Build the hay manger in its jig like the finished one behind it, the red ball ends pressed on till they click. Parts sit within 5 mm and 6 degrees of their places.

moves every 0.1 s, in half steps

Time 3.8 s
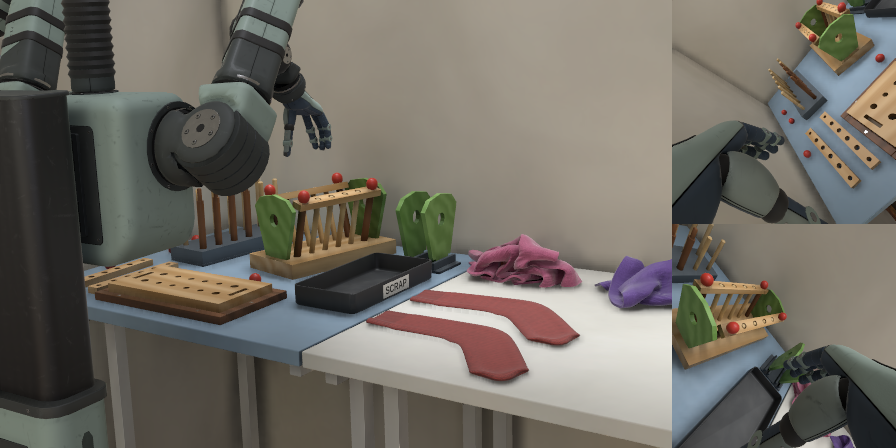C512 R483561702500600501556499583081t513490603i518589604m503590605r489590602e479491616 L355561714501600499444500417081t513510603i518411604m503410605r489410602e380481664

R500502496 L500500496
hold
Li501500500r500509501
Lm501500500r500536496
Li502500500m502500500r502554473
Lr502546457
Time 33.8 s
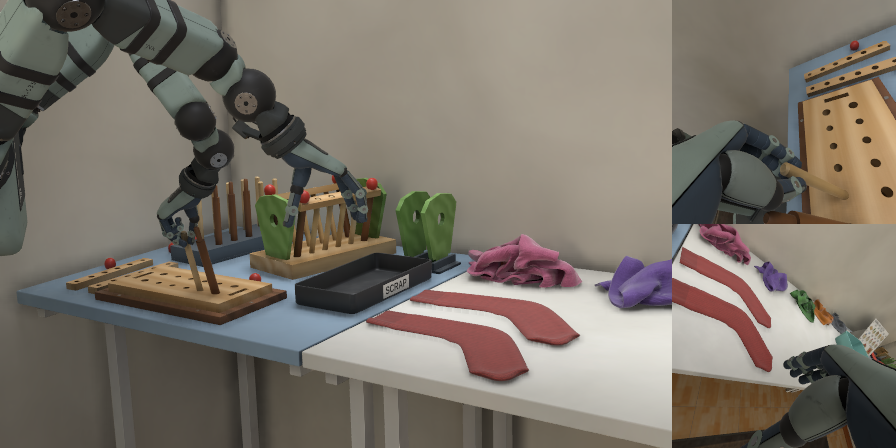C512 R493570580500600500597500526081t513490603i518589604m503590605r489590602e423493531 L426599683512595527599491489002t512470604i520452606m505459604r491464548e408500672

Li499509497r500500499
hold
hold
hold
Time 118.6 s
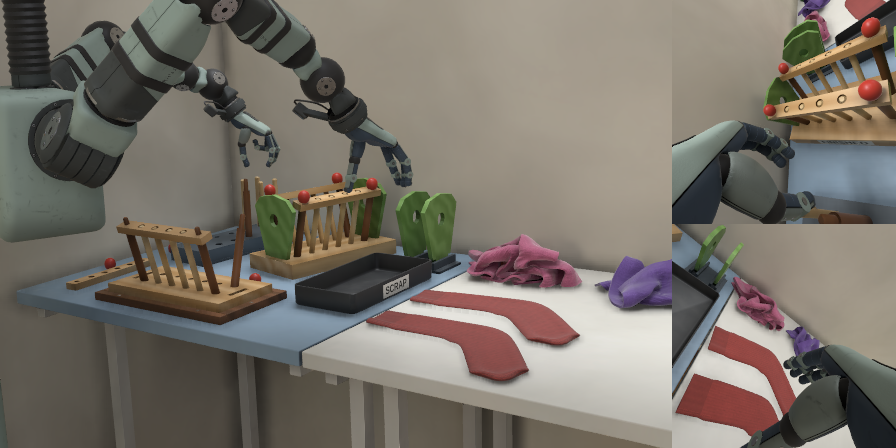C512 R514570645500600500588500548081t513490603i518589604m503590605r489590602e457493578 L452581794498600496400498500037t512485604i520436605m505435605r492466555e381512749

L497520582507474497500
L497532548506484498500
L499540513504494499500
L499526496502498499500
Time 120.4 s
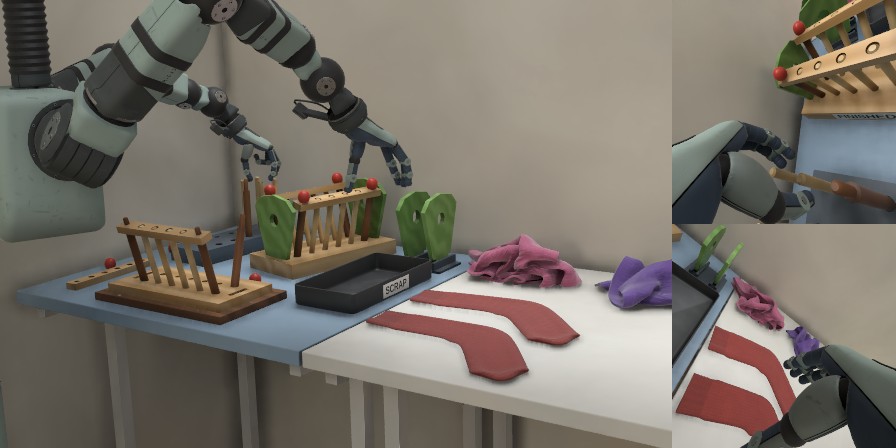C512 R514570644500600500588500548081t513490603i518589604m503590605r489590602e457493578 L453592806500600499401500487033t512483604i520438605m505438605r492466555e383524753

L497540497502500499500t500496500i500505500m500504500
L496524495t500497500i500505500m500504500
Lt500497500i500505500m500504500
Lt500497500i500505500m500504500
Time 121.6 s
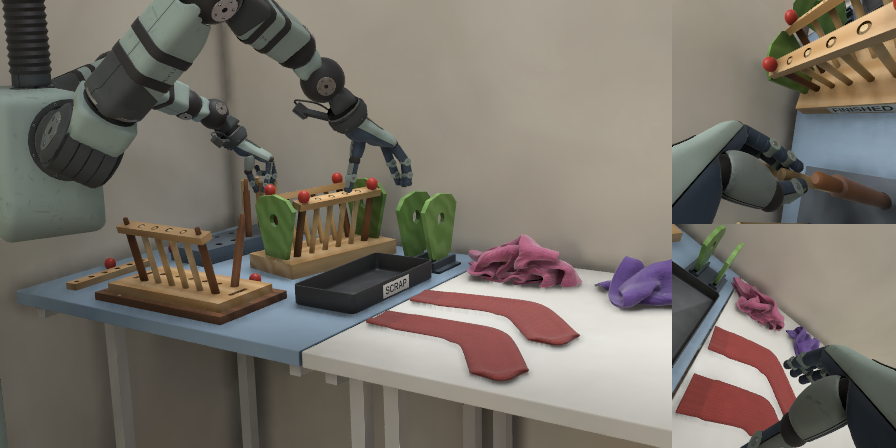C512 R514570645500600500588500548081t513490603i518589604m503590605r489590602e457493578 L452598807501600499401501487006t513472605i520456606m505451605r492466555e384527753

Lt500497499m500501499
Lt501493497i499502499m500502498r500500498
Lt501493498
L498496494t501492497i499504499m500504498r500500497
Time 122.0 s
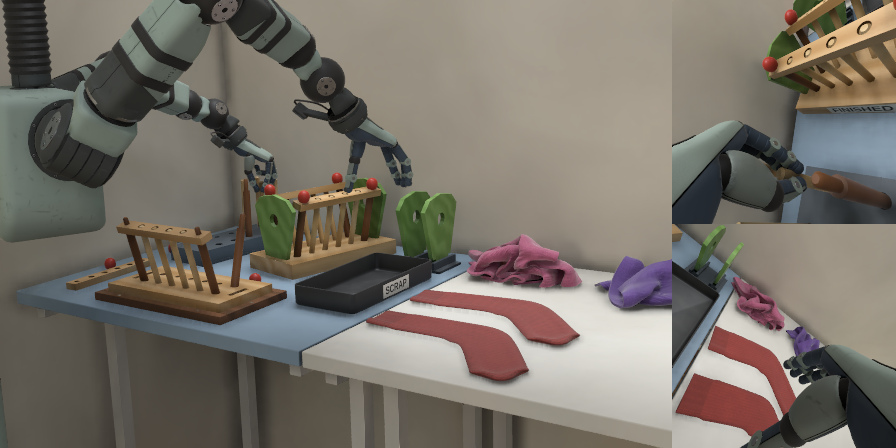C512 R514570645500600500588500548081t513490603i518589604m503590605r489590602e457493578 L452598807501600499401501487003t513470604i520457605m505451605r492466554e384527753

L498480494t500492498m500506498
L499460496t500491498r500500498
L498444494r500500498
L498432494r500500498
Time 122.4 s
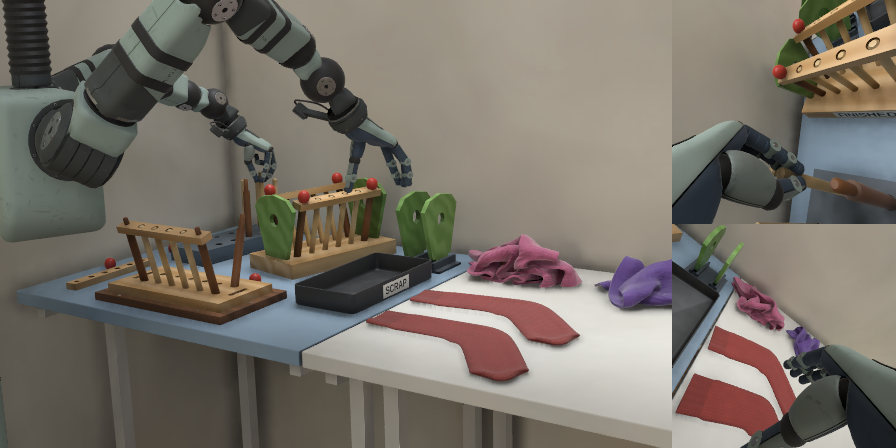C512 R514570645500600500588500548081t513490603i518589604m503590605r489590602e457493578 L452590807501600499401501487002t513469604i520459605m505451605r492466551e383523752

L498416494r500500498
L499400496
L499392492m500507497r500500498
L497392486498498501500
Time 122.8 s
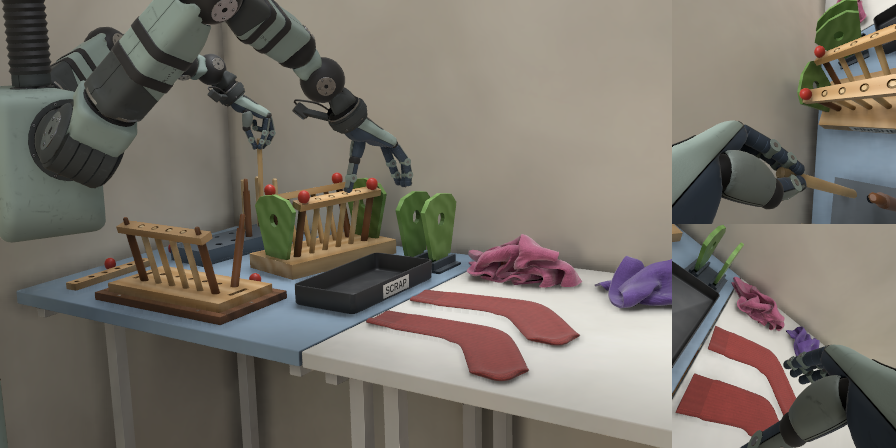C512 R514570645500600500588500548081t513490603i518589604m503590605r489590602e457493578 L453573807501600499401501487002t513469604i520459605m505451605r492466549e381514749

L496396472498494501500
L495404455498488501500r500499499
L495422431497482503500
L493444410496476506500
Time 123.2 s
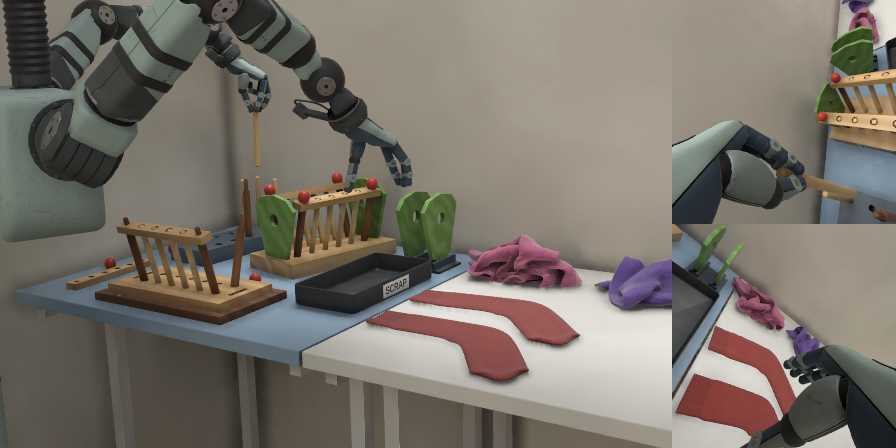C512 R514570645500600500588500548081t513490603i518589604m503590605r489590602e457493578 L452549798500600497402499478002t513469604i520459605m505451605r492465548e378499741

L491472398496472506500e475424435
L491496392494470507500r499499499e476438437
L491514392494470507500e486450437
L491526394496470506500
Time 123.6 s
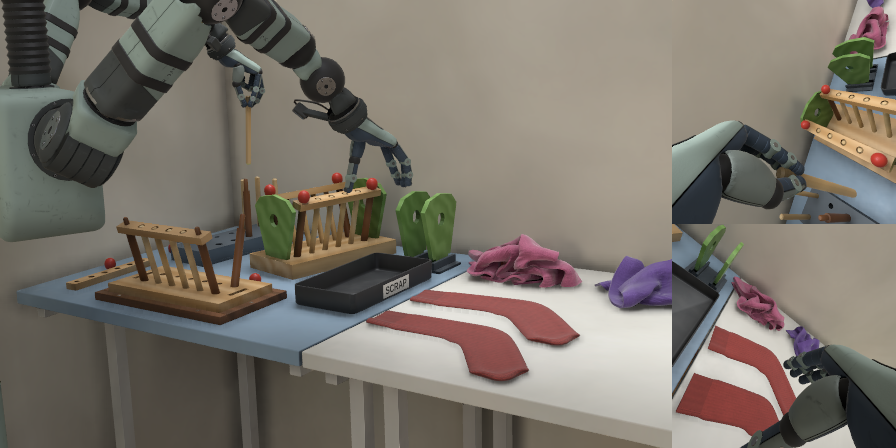C512 R514570644500600500588500548081t513490603i518589604m503590605r489590602e457493578 L450547775496600493410494457002t513469604i520459605m505451605r491464547e372483726

L491532394496472506500
L491536394495472508500
L492540396495472508500t500492497i499501500
L494546400497472508500
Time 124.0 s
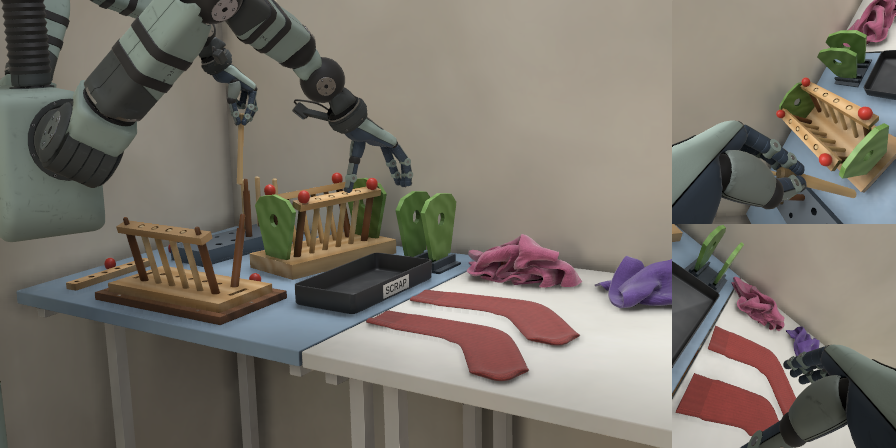C512 R514570644500600500588500548081t513490603i518589604m503590605r489590602e457493578 L448554753493599489422487439002t513469604i520459605m505451605r491464547e371477713

L492550402497474508500
L492554402497474508500
L493556404497474508500
L492560407497476508500
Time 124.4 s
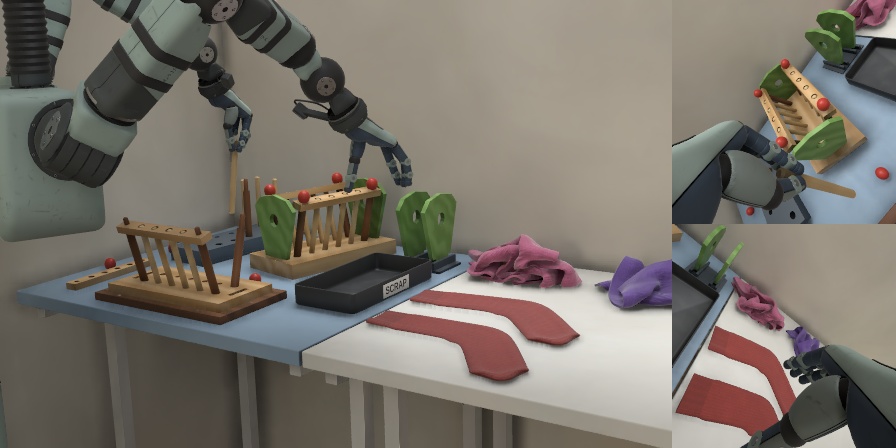C512 R514570645500600500588500548081t513490603i518589604m503590605r489590602e457493578 L446566732489598485437482425002t513469604i519458605m505451605r491464547e377475702

L492562407497476508500
L493562409497474508500
L493564415497476508500
L493564426498482507500
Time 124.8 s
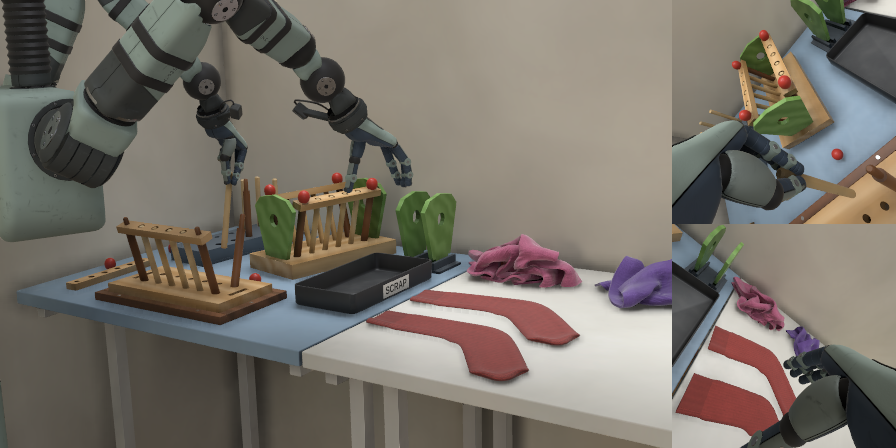C512 R514570644500600500588500548081t513490603i518589604m503590605r489590602e457493578 L445579713486597481453477415002t513469604i519458605m505451605r491464547e388478693

L491558450499490503500e543522494
L493548475498496501500e531520520
L495528491e519514521
Lm499508496e505504509
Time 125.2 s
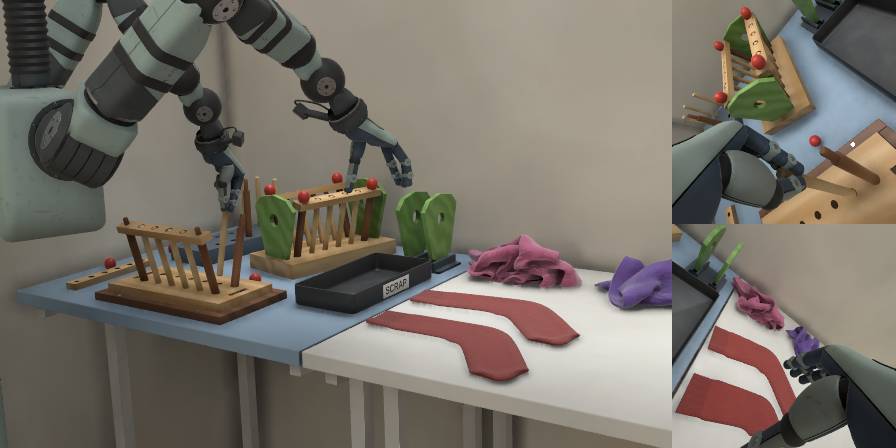C512 R514570644500600500588500548081t513490603i518589604m503590605r489590602e457493578 L443589706485597479457475413002t513469604i519458605m505451605r491464547e395482694

hold
hold
hold
hold
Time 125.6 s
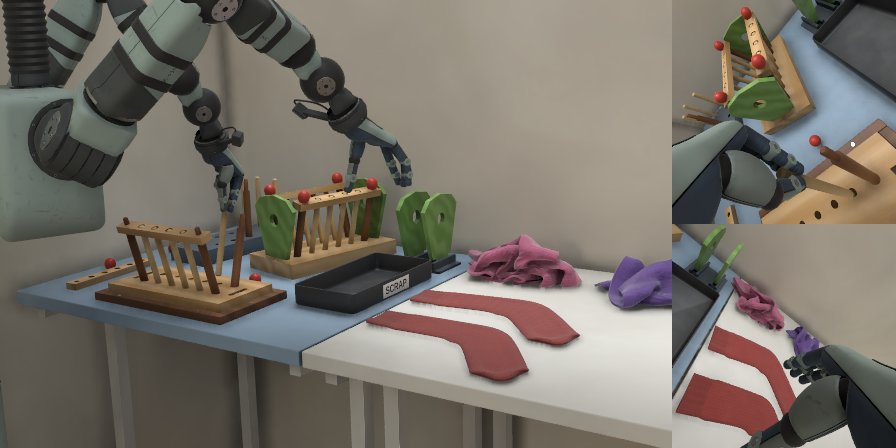C512 R514570644500600500588500548081t513490603i518589604m503590605r489590602e457492578 L443589706486597479457475413002t513469604i519458605m504451605r491464547e395482694

L500502500
L501504502
hold
hold
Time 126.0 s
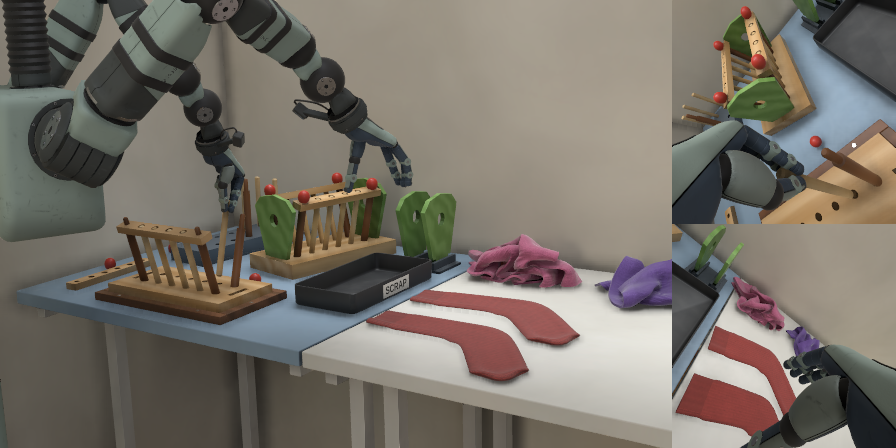C512 R514570645500600500588500548081t513490603i518589604m503590605r489590602e457493578 L444589707486597479457475413002t513469604i519458605m504451605r491464547e395482694

hold
L498510494504500499500
L496518491
L496514491
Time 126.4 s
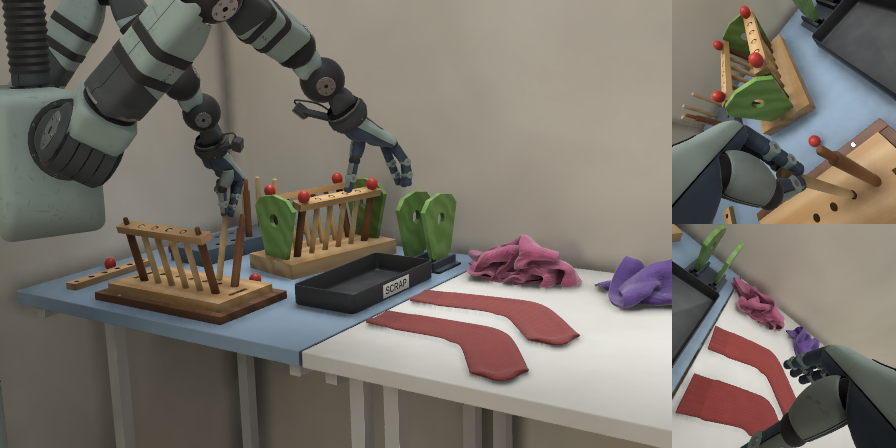C512 R514570645500600500588500548081t513490603i518589604m503590605r489590602e457493578 L443592706486597481457477413002t513469604i519458605m504451605r491464547e397483693

L498506494
hold
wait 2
L501504497
L501506497
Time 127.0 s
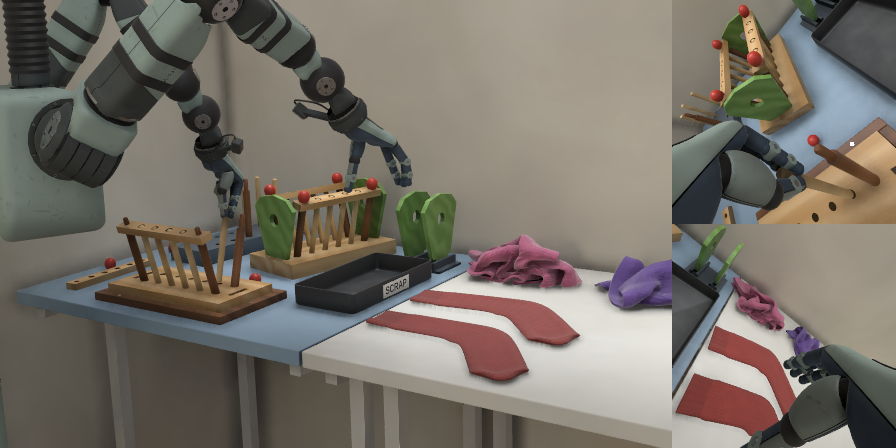C512 R514570645500600500588500548081t513490603i518589604m503590605r489590602e457492578 L443592706486597481457477413002t513469604i519458605m504451605r491464547e397484693

L499508496
L498510494
L498512494
L496512495
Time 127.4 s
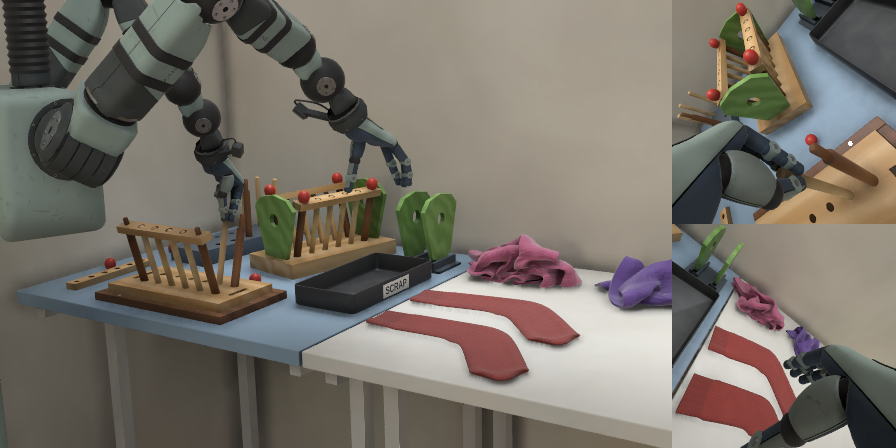C512 R514570645500600500588500548081t513490603i518589604m503590605r489590602e457493578 L443594706486597481457477413002t513469604i519458605m504451605r491464547e399485693

L497512497
L499512496
L498510494
L498510494502500499500
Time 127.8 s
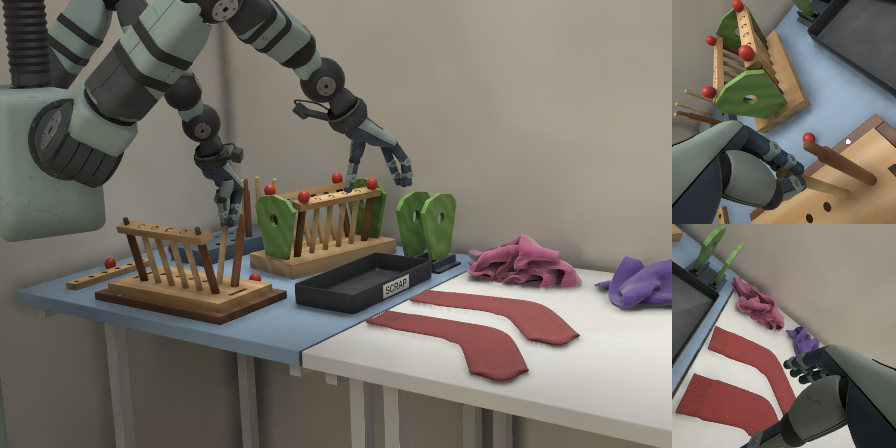C512 R514570645500600500588500548081t513490603i518589604m503590605r489590602e457492578 L443596706486597481457477413002t513469604i519458605m504451605r491464547e400486693

L496512495t499492497i500501499
L496512495
L498512494
L499510496
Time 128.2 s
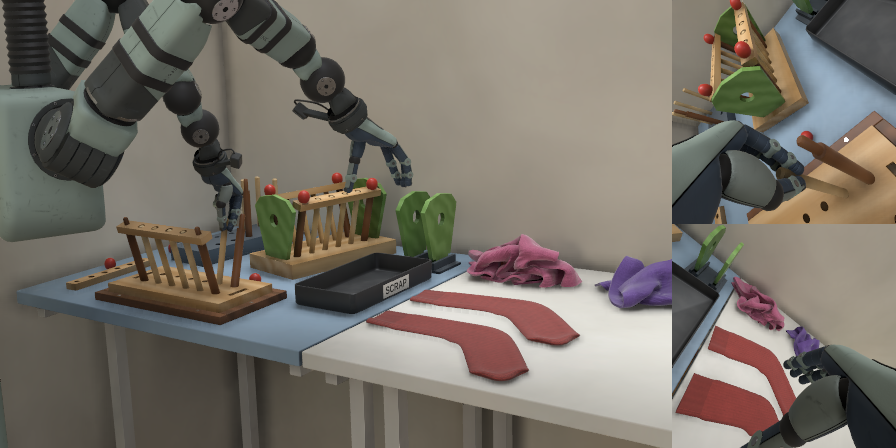C512 R514570645500600500588500548081t513490603i518589604m503590605r489590602e457492578 L443599705486597481457477413002t512469604i520458605m504451605r491464547e402487692

L499506496t499493498i500501500m500506497
Lt499495498
Lr500500501
L499502498t499493498
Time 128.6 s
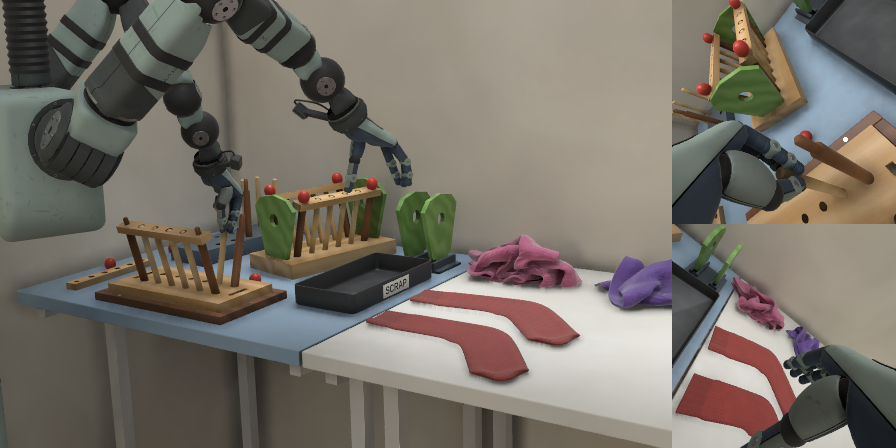C512 R514570645500600500588500548081t513490603i518589604m503590605r489590602e457492578 L443599705487597482457477413002t512470604i520458605m504452605r491464547e402487692

hold
hold
L499500496r500500499
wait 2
Lt499496499m500504499
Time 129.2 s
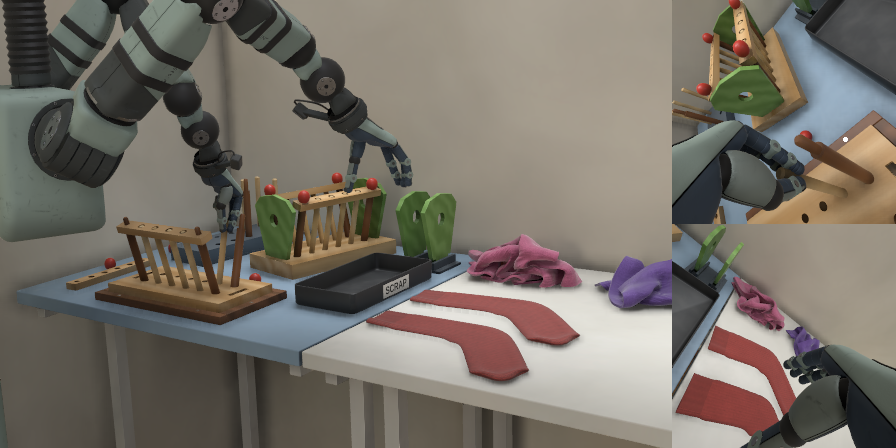C512 R514570645500600500588500548081t513490603i518589604m503590605r489590602e457493578 L443599705486597481457477413002t512470604i520458605m504451605r491464547e402487692

L499500498t500499500m500501500r500500501
L499498498t500501500i500499500m500499500
L499496498
L500488500t500501499i500498500m500499499
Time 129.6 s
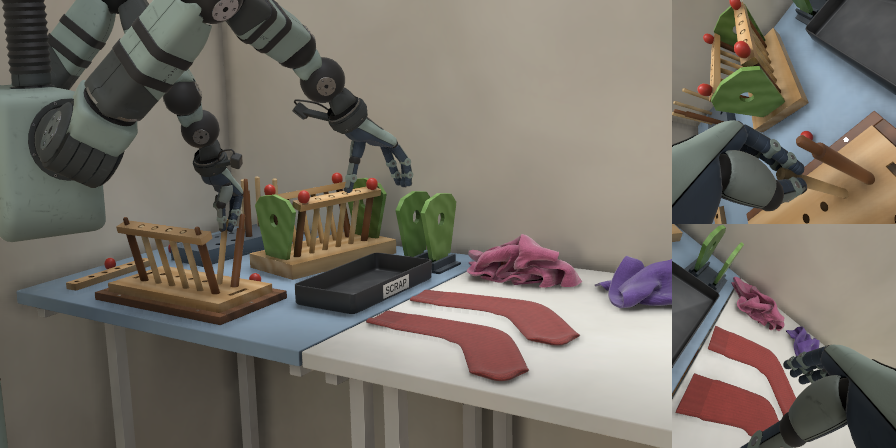C512 R514570645500600500588500548081t513490603i518589604m503590605r489590602e457492578 L443598705486597481457477413005t512471604i520458605m504450605r491464548e402487692

L503476501t500501500i500498500
L506458504t500504500i500495500m500496500
L506444510t500508500i500489500m500491500r500501503
L507432525502498499500t500511500i500484500m500489500r500501504
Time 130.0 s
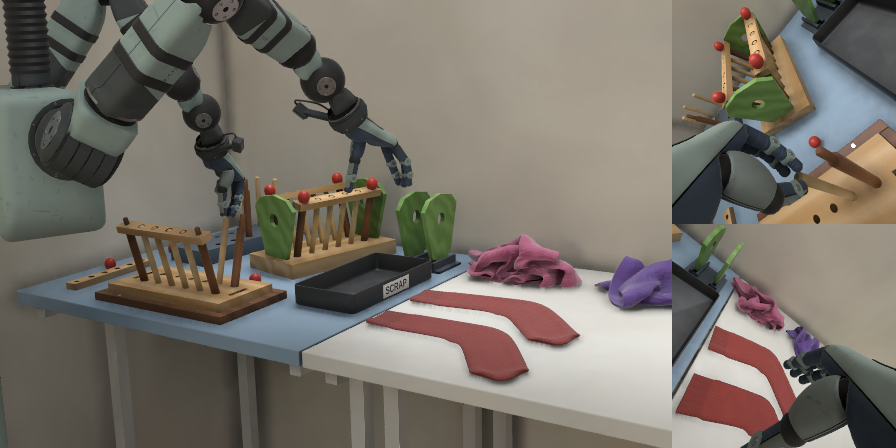C512 R514570645500600500588500548081t513490603i518589604m503590605r489590602e457492578 L444590707487597481457477413012t512474604i520453605m504446605r491464548e396482693

L508426544502496499500t500512500i500483500m501488500r500501505
L505442569504492499500r501501504
L500466590506490498500t501504500m501496500r501501504
L496488602506490500500m500500501
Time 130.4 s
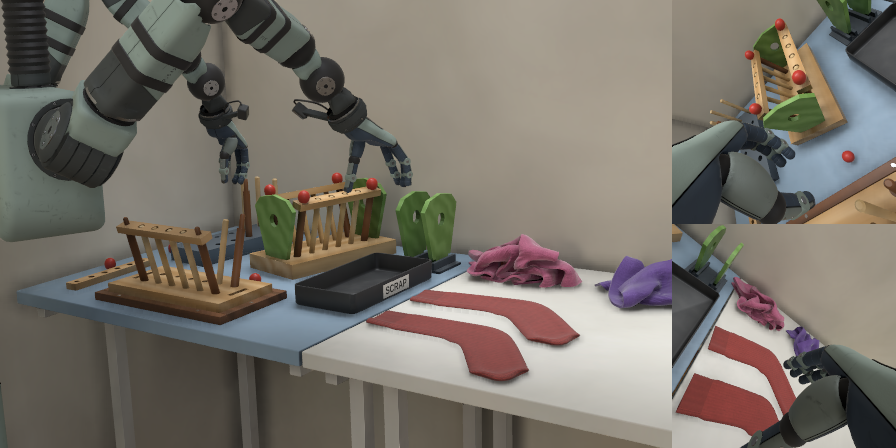C512 R513570644500600500588500548081t513490603i518589604m503590605r489590602e457493578 L445577722489598483461480410037t512485604i520437605m505435605r492466554e388479697

L495500605508488499500
L493506605507488497500
L493508604507488497500m500501500
L493508604507488497500
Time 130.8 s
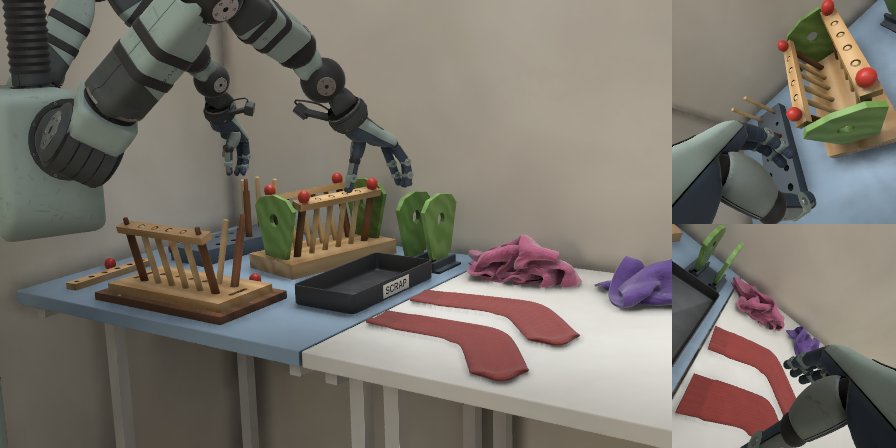C512 R514570645500600500588500548081t513490603i518589604m503590605r489590602e457493578 L444577742491599486468484407037t513486604i520436605m505436606r492466555e390482707

L493506604507488497500
L493506604507488497500
L493506604507486497500
L493506604507486497500
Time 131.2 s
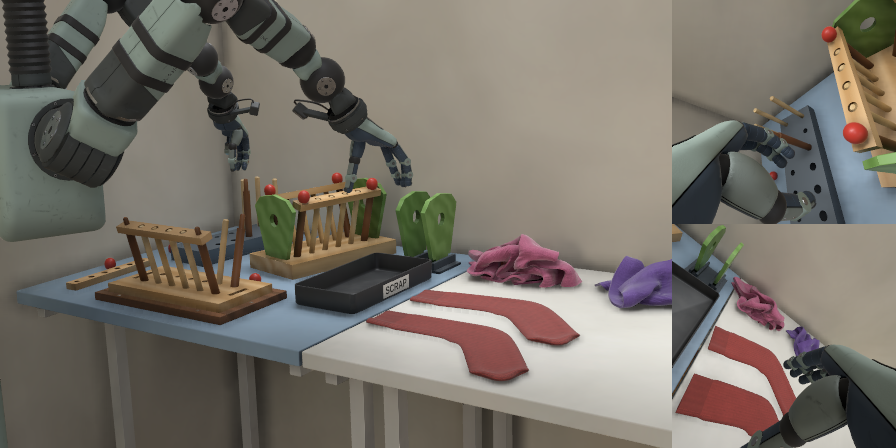C512 R514570645500600500588500548081t513490603i518589604m503590605r489590602e457493578 L443579769494599490478489403037t513486604i520436605m505436605r492466555e392487717

L492506602507488497500
L492506602507488495500
L493506604507488495500
L493506604507488495500
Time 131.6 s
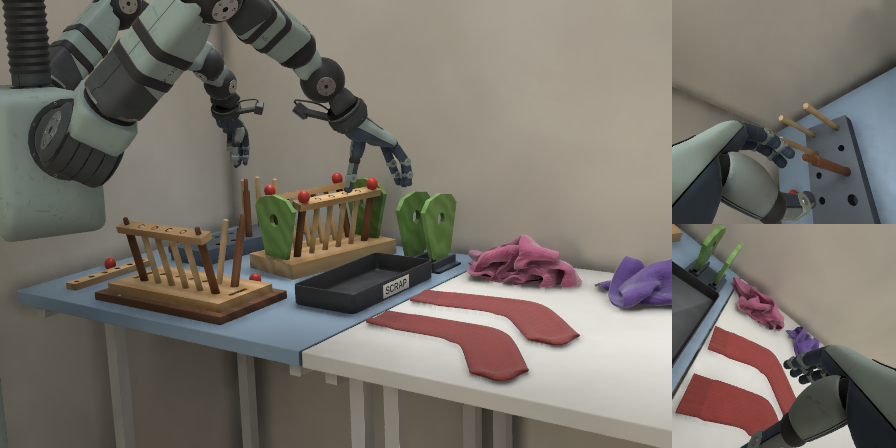C512 R514570645500600500588500548081t513490603i518589604m503590605r489590602e457493578 L442580793498600494487494401037t513486604i520436605m505436605r492466555e395496727

L494506601507488495500
L495514594507490497500
L495524581507490497500
L495534549
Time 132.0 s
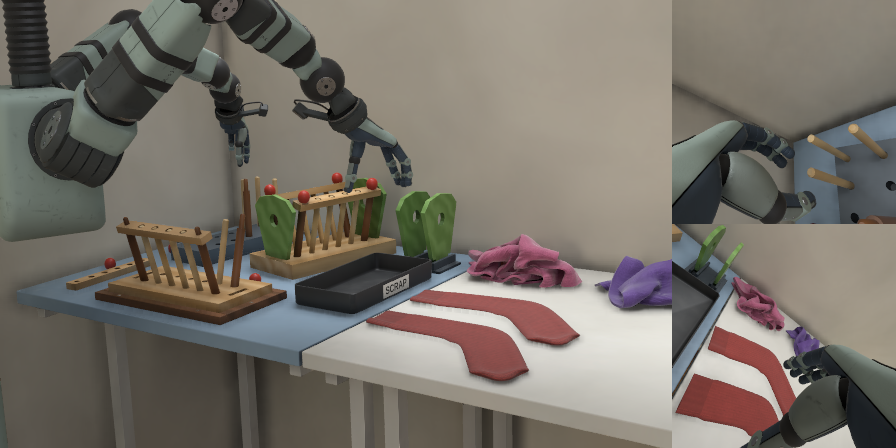C512 R514570645500600500588500548081t513490603i518589604m503590605r489590602e457493578 L441584814500600499496499400037t513486604i520436605m505436605r492466555e398509736

L498538516
L497526497
L498508494
hold
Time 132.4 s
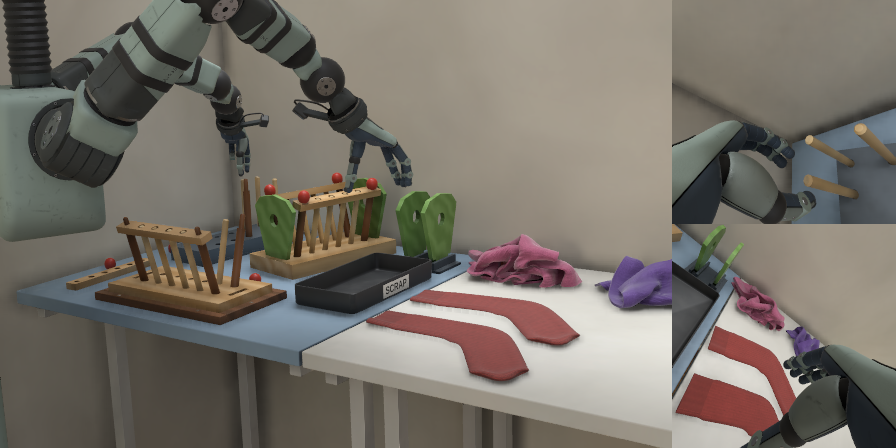C512 R514570644500600500588500548081t513490603i518589604m503590605r489590602e457493578 L441589817501600499496499400037t513486604i520436605m505436605r492466555e399513738

hold
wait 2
L498498494
hold
hold
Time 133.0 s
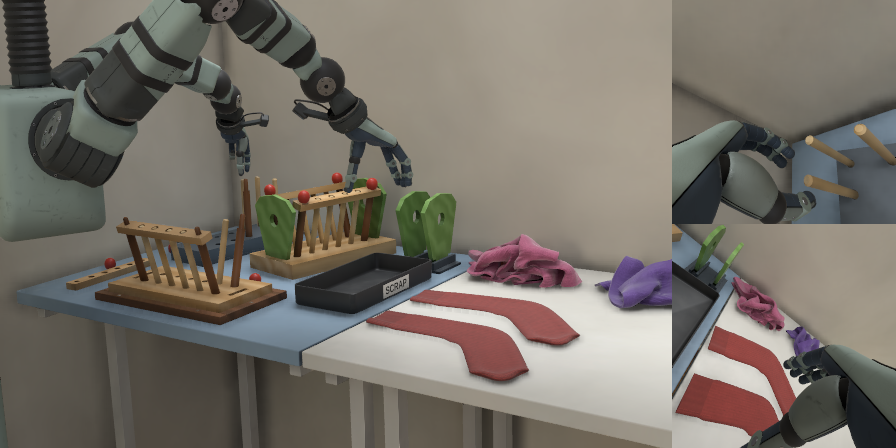C512 R514570645500600500588500548081t513490603i518589604m503590605r489590602e457493578 L441589817501600499496499400037t513486604i520436605m505436605r492466555e399513738

hold
L496520495t500497500i500503500m500504499
L496538495t500495500i500504500m500505499
L497546497i500504500m500505500
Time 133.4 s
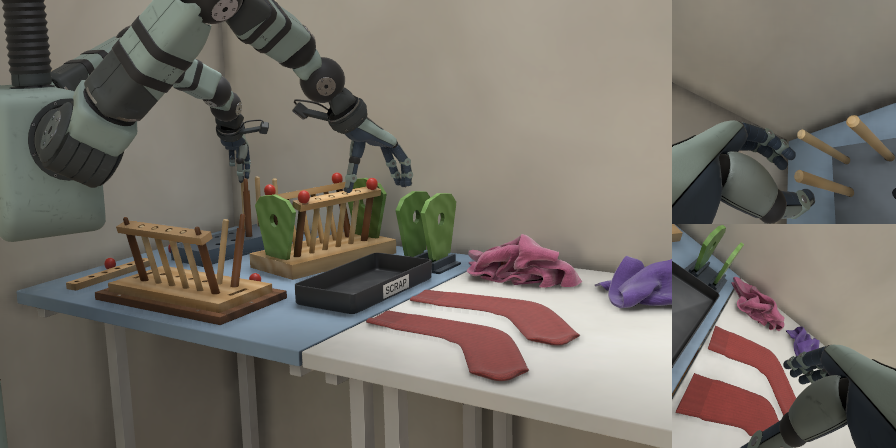C512 R514570645500600500588500548081t513490603i518589604m503590605r489590602e457493578 L441594816501600499496499400031t513483604i520439605m505440605r492466555e399515739

L497540497t500496500i500504500m500504500
L499524496t500496500i500504500m500504500
Li500504500m500505500
Lt500497500i500504500m500504500
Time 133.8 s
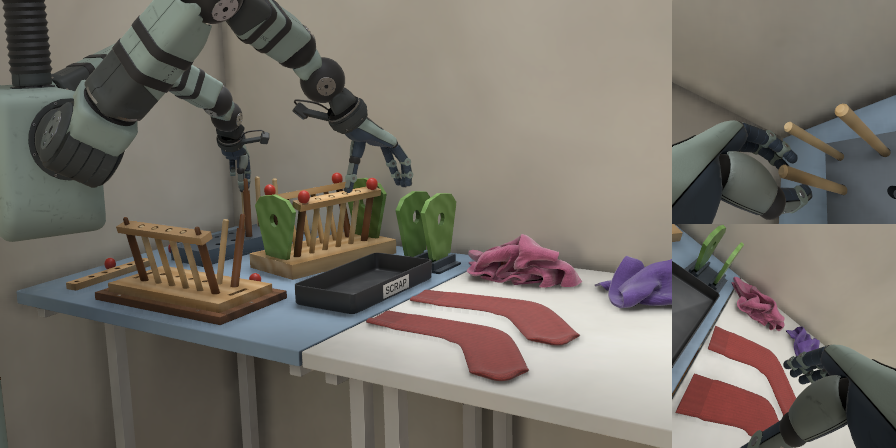C512 R514570645500600500587500548081t513490603i518589604m503590605r489590602e457493578 L441598816501600499496499400023t513479604i520443605m505444605r492466555e400518740

Lt500496500i500504500m500504500
Li500504500m500505500
Lt499496500i500504500
Lt499496500i500504500m500504500
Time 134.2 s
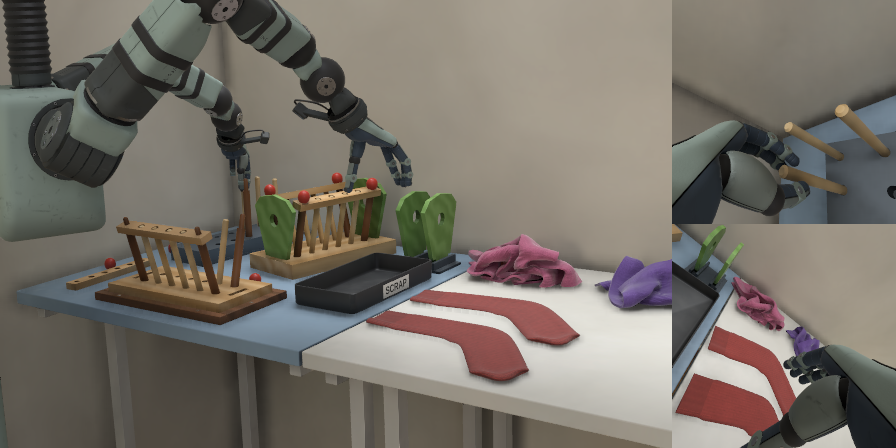C512 R514570645500600500588500548081t513490603i518589604m503590605r489590602e457493578 L441598816501600499496499400013t513475604i520448605m505450605r492466555e400518740

Lt500496500i500504500m500505500
Lt500496500i500504500
Lt500496500i500504500m500505500
Lt500501500i500505500m500505500
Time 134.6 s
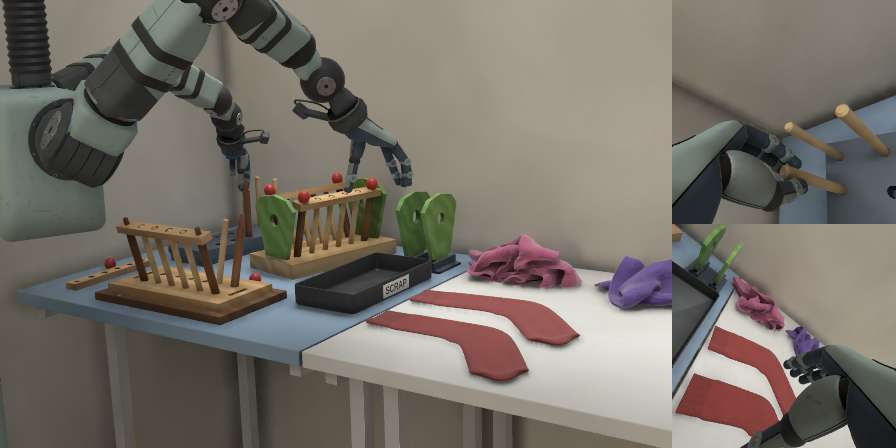C512 R514570645500600500588500548081t513490603i518589604m503590605r489590602e457493578 L441598816501600499496499400006t513472605i520452606m505454606r492466555e400518740

Lt500498499i500501499m500501499
Lt501493498i499502499m500501499r500500498
Lt501491498
L497498497t501490498i499503499m500503499r500500497
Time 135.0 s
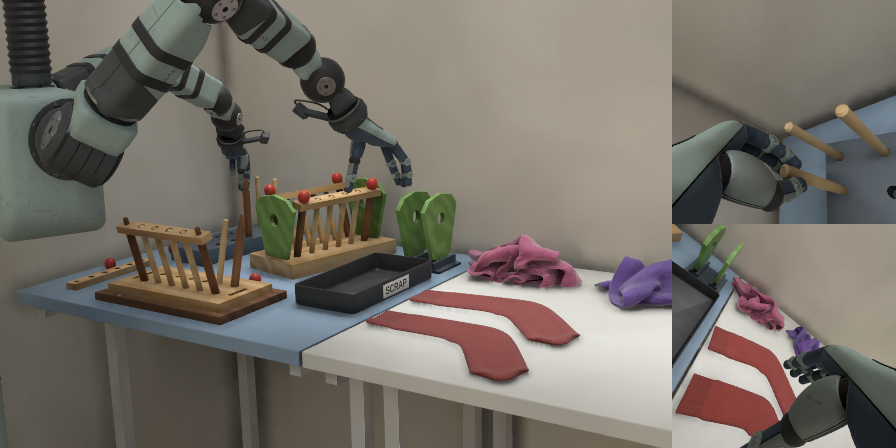C512 R514570645500600500588500548081t513490603i518589604m503590605r489590602e457493578 L441598816501600499496499400005t513470604i520452605m505454605r492466554e400518740

L497482497t501491497i499505498m500504498
L499460496i499506498r500500498
L497444493r500500498
L494438485501500502500r500500498
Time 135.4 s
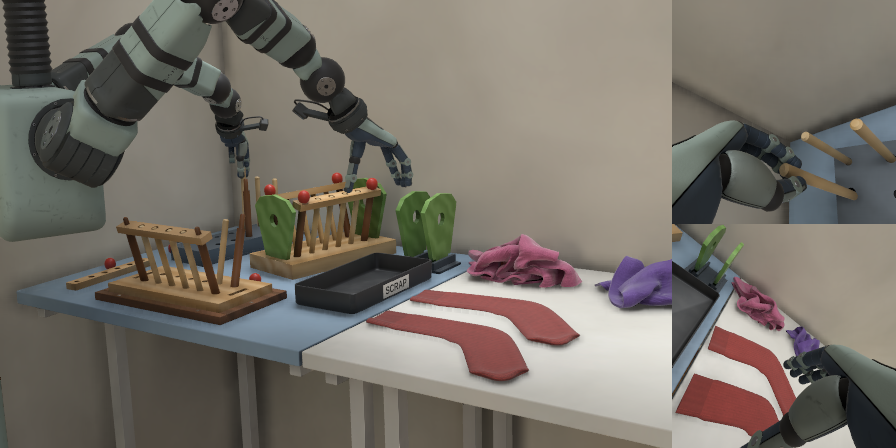C512 R514570645500600500588500548081t513490603i518589604m503590605r489590602e457493578 L441589816501600499496499400004t513470604i520452605m505455605r492466551e399513739

L485448454499500503500
L476462421495500504500r500500498
L471480402495502504500
L471492396495502504500
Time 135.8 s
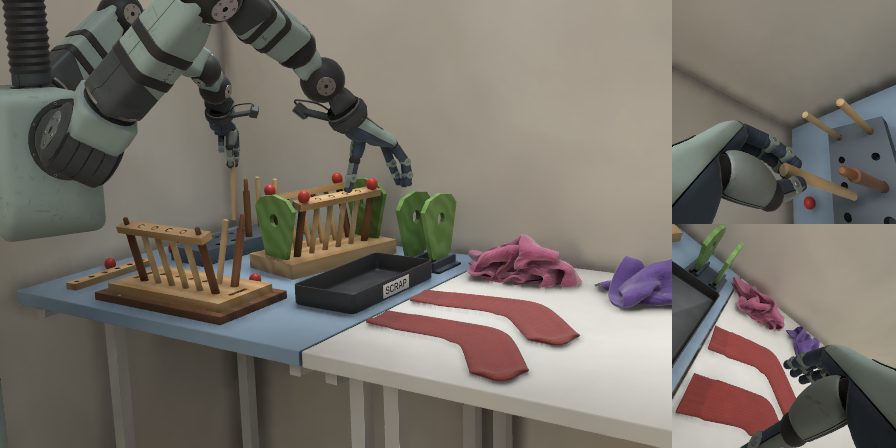C512 R514570644500600500588500548081t513490603i518589604m503590605r489590602e457493578 L436582799498600497495497400004t513470604i520452605m505455605r492466549e394499731

L472500393493502505500r500499498
L476502393493502505500
L480502392493502505500
L486502390493502505500
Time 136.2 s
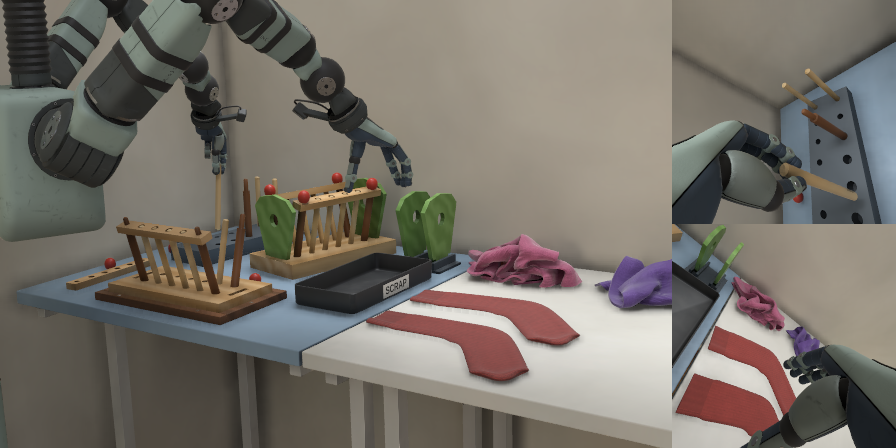C512 R514570645500600500588500548081t513490603i518589604m503590605r489590602e457493578 L431582776495600492494492401004t513470604i520452605m505455605r492465547e389488722

L490500390493502505500r499499499
L494500391493502505500
L501502390493502505500
L506502388493502505500
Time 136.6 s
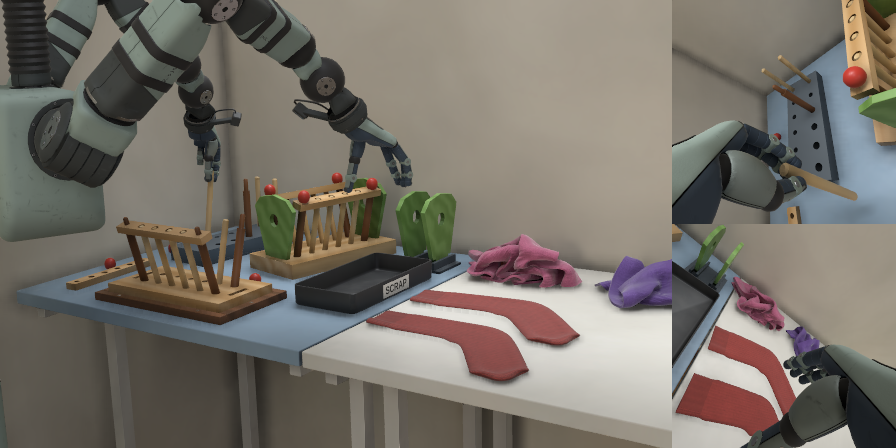C512 R514570645500600500588500548081t513490603i518589604m503590605r489590602e457493578 L430582755492599489493488401004t513470604i520452605m505455605r491464547e388482711

L511502389493502505500
L516502391493500505500
L519500392493500505500
L520502391493502505500
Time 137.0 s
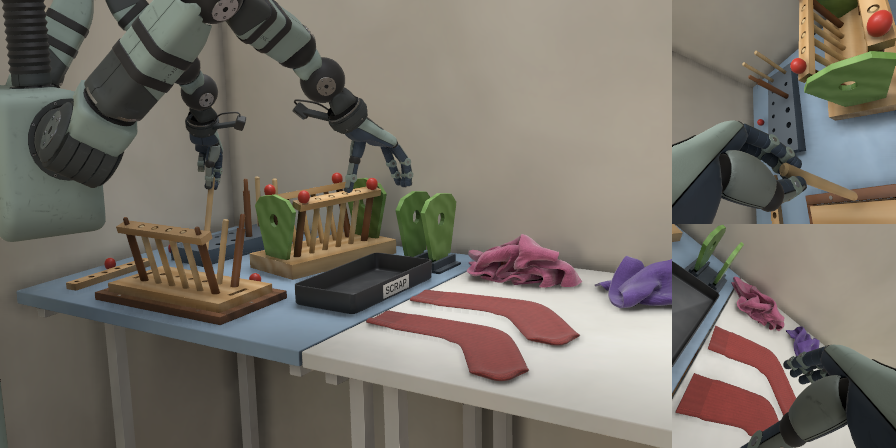C512 R514570645500600500588500548081t513490603i518589604m503590605r489590602e457493578 L433582729488598484492483402004t513470604i520452605m505455605r491464546e390480700

L518510397493502503500
L514520407494502502500
L506534438
L499540470
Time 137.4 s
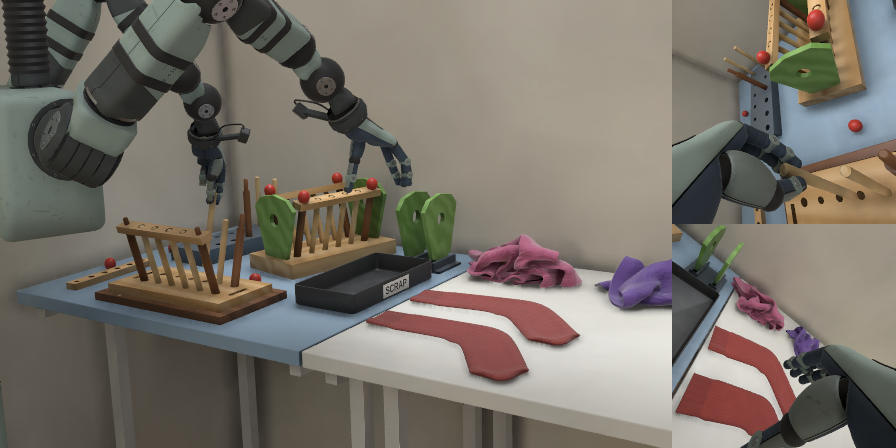C512 R514570644500600500588500548081t513490603i518589604m503590605r489590602e457493578 L436587713486597482491481402004t513470604i520452605m505455605r491464546e395482692

L496528491498500501500
hold
hold
hold
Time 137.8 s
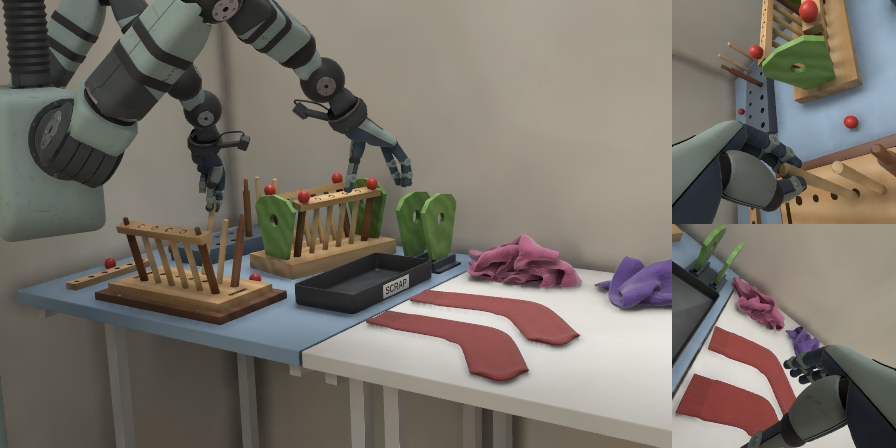C512 R514570645500600500587500548081t513490603i518589604m503590605r489590602e457492578 L435590712485597481492480402004t513470604i520452605m505455605r491464546e397483693

L495508493505500496500e505504502
L495516491508500493500e509506501
L495512493507502495500e506506500
hold
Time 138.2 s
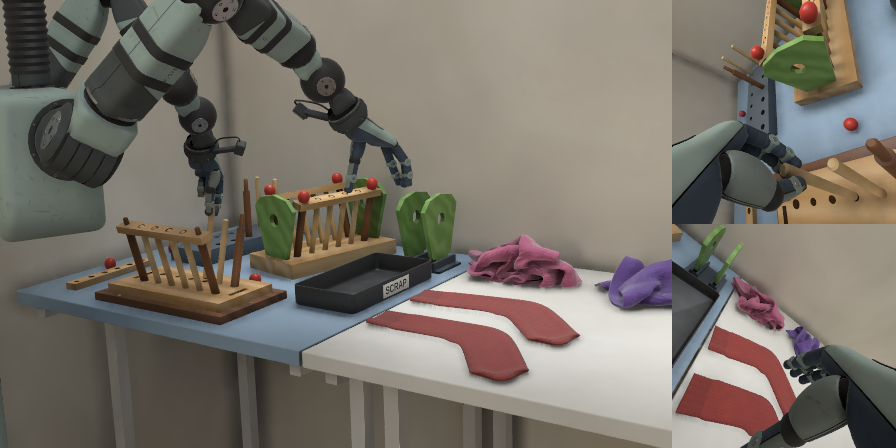C512 R514570645500600500588500548081t513490603i518589604m503590605r489590602e457493578 L435592712489598485490484402004t513470604i520452605m505455605r491464546e398484693

L497502497
Li498507498
hold
hold
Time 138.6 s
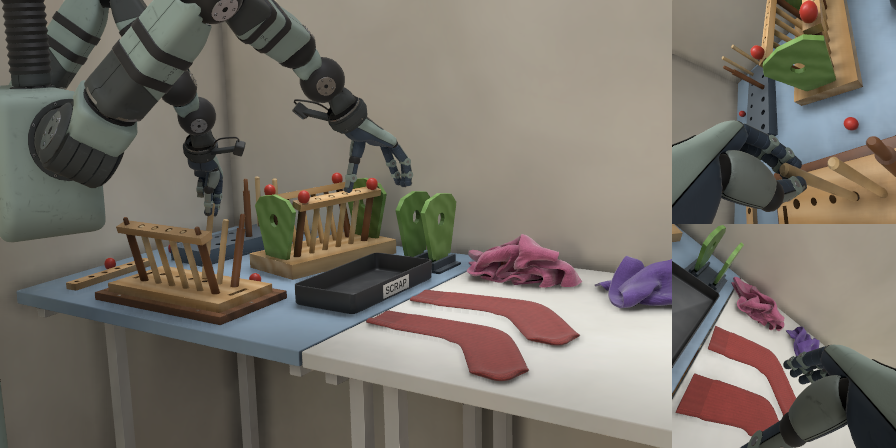C512 R514570645500600500588500548081t513490603i518589604m503590605r489590602e457493578 L434592712489598485490484402004t513470604i520452606m505455605r491464546e398484693

L499502498
L499504498
hold
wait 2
L501502497
